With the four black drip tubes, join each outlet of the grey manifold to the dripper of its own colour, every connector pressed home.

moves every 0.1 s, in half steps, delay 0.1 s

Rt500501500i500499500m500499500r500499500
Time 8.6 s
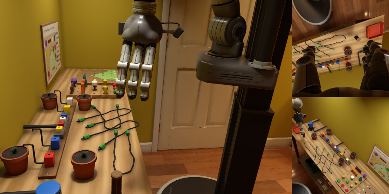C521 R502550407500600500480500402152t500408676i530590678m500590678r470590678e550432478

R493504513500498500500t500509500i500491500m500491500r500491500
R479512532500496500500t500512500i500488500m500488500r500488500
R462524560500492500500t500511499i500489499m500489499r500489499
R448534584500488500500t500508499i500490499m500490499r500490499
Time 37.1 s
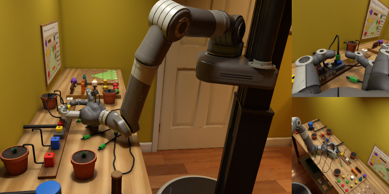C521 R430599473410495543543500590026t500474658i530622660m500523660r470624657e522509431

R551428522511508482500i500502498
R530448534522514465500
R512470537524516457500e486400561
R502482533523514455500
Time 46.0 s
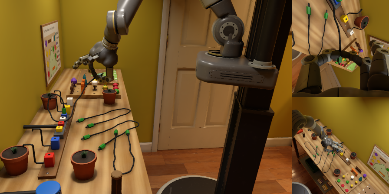C521 R454575496462585538426448543000t500487658i530595676m500509661r470595676e531440507

R514478444498528533500
R508486441492526534500
R500496438487524537500
R492504436482520538500
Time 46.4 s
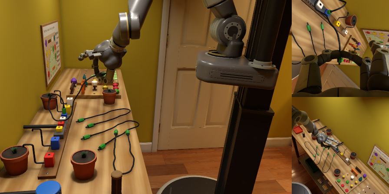C521 R457569484451574546453433558000t500487658i530595676m500509661r470595676e533439494

R486510434478518538500
R483514432475516537500
R481518433473516538500
R480518431470514540500e474536453
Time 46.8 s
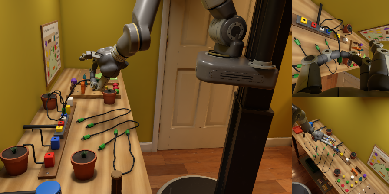C521 R454571471439566543478433571000t500487658i530595676m500509661r470595676e529443483

R481518428467512539500
R480518427467512539500
R480520427465512540500
R475522422461510540500
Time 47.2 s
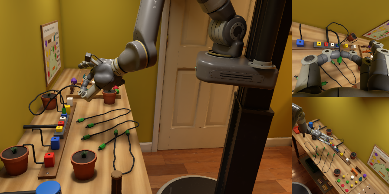C521 R448575453424554536508452587000t500487658i530595676m500509661r470595676e524452472

R472524422459510541500
R461528421460508539500e477574438
R443536422462506535500e470586446
R433544441473502526500
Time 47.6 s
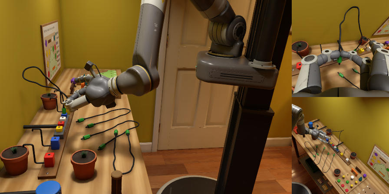C521 R441580435412538529525485596000t500487658i530595676m500509661r470595676e519466457

R438554471488500511500
R453552490
R469542499
R485530502
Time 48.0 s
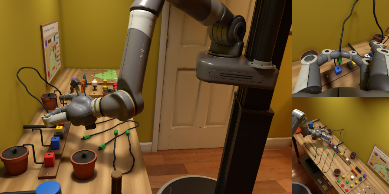C521 R429590427409531527528500596000t500487658i530595676m500509661r470595676e513483451

hold
R499502503
hold
hold
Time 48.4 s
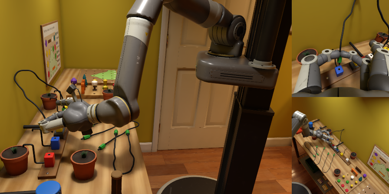C521 R426595427409531526527500596000t500487658i530595676m500509661r470595676e512487451

hold
R506510499
R512520498
R512520498
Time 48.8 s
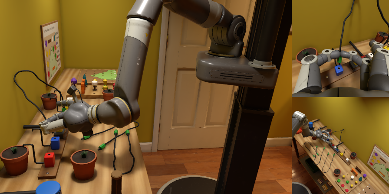C521 R427596427409531526527500596000t500487658i530595676m500509661r470595676e512487450

R506514499
R501510502
R498512501
R500512500
